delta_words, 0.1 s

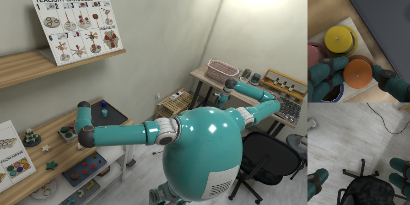R 620 810 1119, 4 99 16, 17 -16 97, 84, tips 0 -51 145, 12 50 146, -12 50 146. L -293 959 916, -12 94 31, 96 4 27, 30, tips 0 24 145, 12 -22 146, -12 -24 146. Base. Camera 1807, 11 60 79, 98 -17 0

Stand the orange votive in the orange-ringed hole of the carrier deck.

R close 1t500500500i500500500m500500500 L right 0 close 1t500501500i500499499m500499500 B500500500
